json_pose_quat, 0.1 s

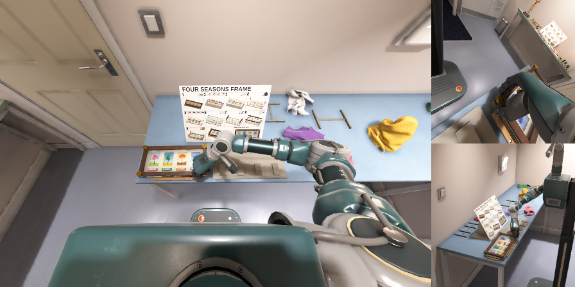R 315 51 832, 2 0 -100, -47 88 -1, 29, tips 15 25 124, 24 69 125, 6 68 125, -10 40 66, -21 39 60. Base. Head 0 62. Camera 118 -3 1497, 47 0 -88, 0 -100 0
{"arm": {"position": [0.315, 0.051, 0.832], "rotation": [0.010, -0.242, 0.970, -0.003], "gripper": 0.029, "thumb": [0.015, 0.025, 0.124], "index": [0.024, 0.069, 0.125], "middle": [0.006, 0.068, 0.125], "ring": [-0.010, 0.040, 0.066], "little": [-0.021, 0.039, 0.060]}, "base": [0.000, 0.000, 0.000], "head": [0.001, 1.081]}

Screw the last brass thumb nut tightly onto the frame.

{"arm": {"position": [0.315, 0.051, 0.831], "rotation": [0.005, -0.452, 0.892, -0.001], "index": [0.024, 0.069, 0.126], "middle": [0.005, 0.069, 0.125], "ring": [-0.010, 0.040, 0.065], "little": [-0.021, 0.039, 0.059]}}
